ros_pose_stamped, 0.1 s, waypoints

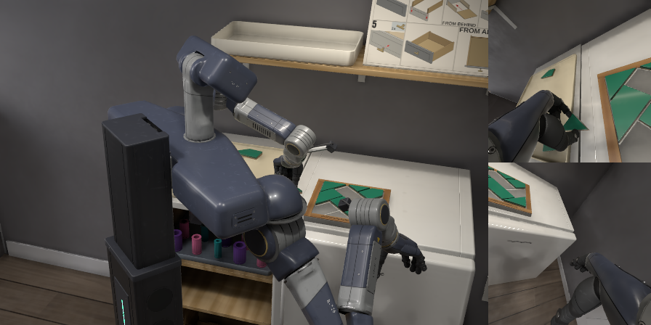R 382 -271 947, 0 0 -100, 100 0 0, 96, tips 15 -12 123, 21 106 124, 4 106 125, -13 107 122, -28 104 102. L 465 226 913, 0 0 -100, -38 -92 0, 14, tips 15 -28 124, 16 -68 125, 6 -45 63, -10 -43 56, -22 -42 51. Base. Camera -509 -1020 1808, 48 75 -46, 84 -54 1
right_pose: {position: {x: 0.3824, y: -0.2707, z: 0.9467}, orientation: {x: -0.708, y: -0.706, z: 0.000, w: 0.001}}
right_gripper: {position: 0.0960}
right_thumb: {thumb_x: 0.0149, thumb_y: -0.0121, thumb_z: 0.1231}
right_index: {index_x: 0.0211, index_y: 0.1057, index_z: 0.1242}
right_middle: {middle_x: 0.0039, middle_y: 0.1063, middle_z: 0.1253}
right_ring: {ring_x: -0.0125, ring_y: 0.1067, ring_z: 0.1216}
right_little: {little_x: -0.0282, little_y: 0.1044, little_z: 0.1022}
left_pose: {position: {x: 0.4648, y: 0.2258, z: 0.9129}, orientation: {x: -0.981, y: 0.194, z: -0.001, w: 0.001}}
left_gripper: {position: 0.0139}
left_thumb: {thumb_x: 0.0147, thumb_y: -0.0277, thumb_z: 0.1241}
left_index: {index_x: 0.0156, index_y: -0.0676, index_z: 0.1250}
left_middle: {middle_x: 0.0062, middle_y: -0.0455, middle_z: 0.0628}
left_ring: {ring_x: -0.0103, ring_y: -0.0432, ring_z: 0.0556}
left_little: {little_x: -0.0220, little_y: -0.0421, little_z: 0.0509}
base: {forward: 0.0000, left: 0.0000, turn_left: 0.000}

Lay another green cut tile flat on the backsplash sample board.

right_pose: {position: {x: 0.3820, y: -0.2705, z: 0.9469}, orientation: {x: -0.708, y: -0.707, z: -0.001, w: 0.001}}
right_thumb: {thumb_x: 0.0149, thumb_y: -0.0120, thumb_z: 0.1231}
left_pose: {position: {x: 0.4906, y: 0.1551, z: 0.9128}, orientation: {x: -0.980, y: 0.199, z: -0.003, w: 0.000}}
left_gripper: {position: 0.0000}
left_thumb: {thumb_x: 0.0153, thumb_y: -0.0385, thumb_z: 0.1213}
left_index: {index_x: 0.0162, index_y: -0.0572, index_z: 0.1231}
left_middle: {middle_x: 0.0063, middle_y: -0.0447, middle_z: 0.0634}
left_ring: {ring_x: -0.0106, ring_y: -0.0435, ring_z: 0.0554}
left_little: {little_x: -0.0216, little_y: -0.0420, little_z: 0.0508}
base: {forward: 0.0001, left: 0.0000, turn_left: 0.000}
